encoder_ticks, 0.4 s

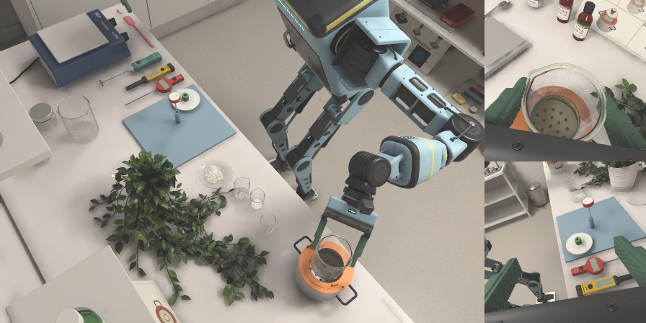R joints 91 40 -28 79 -59 99 -47, 535 -223 1157, -12 89 -44, 99 9 -8, 110. L joints 132 107 -95 112 -129 63 49, 430 685 1071, 64 50 -59, 62 -79 0, 82. Torso joints 421. Camera 815 905 2022, -27 -47 -84, -89 45 4
3088,2508,1729,2947,1376,3175,1514,110,3549,3266,962,3324,577,2762,2608,82,421

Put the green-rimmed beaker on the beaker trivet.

3088,2508,1729,2947,1376,3175,1514,110,3547,3279,898,3330,536,2709,2641,72,421
